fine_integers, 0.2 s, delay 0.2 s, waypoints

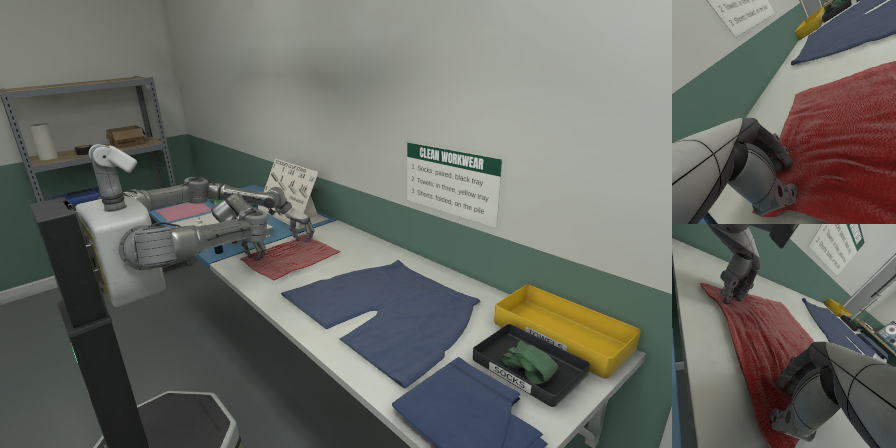R 560 127 17, 1 -2 -100, 57 -82 2, 30, tips 15 29 133, 25 75 135, 6 76 135, -11 70 131. L 807 123 18, 2 -1 -100, -66 75 -2, 25, tips 15 -31 134, 25 -71 135, 6 -73 135, -11 -67 131. Base. Camera -181 -1475 851, 55 74 -38, 79 -62 -6
55975,12665,1730,29800,9288,93,3022,1511,2898,13312,2504,7489,13488,601,7590,13470,-1126,7031,13135,80670,12320,1790,-11055,29253,-308,2517,1529,-3051,13379,2496,-7056,13518,645,-7321,13474,-1118,-6706,13137,0,0,0

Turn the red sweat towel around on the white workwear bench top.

55922,14099,1457,29770,9539,131,3285,1420,2660,13420,2417,7462,13482,602,7624,13527,-1128,7007,13137,80651,13780,1465,-11250,29201,-276,2813,1455,-2958,13386,2496,-7054,13520,647,-7335,13484,-1122,-6774,13141,-1,45,4
